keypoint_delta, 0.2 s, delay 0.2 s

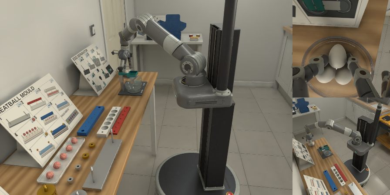R -212 655 1791, -12 99 -5, 17 7 98, 35, tips 0 -39 175, 30 110 168, 0 19 190, -30 109 169. Base. Camera 1556, -2 45 89, 100 5 0

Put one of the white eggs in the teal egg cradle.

R500502497502502513498500488t500495500i500500500m500494499r500500500 B500500500
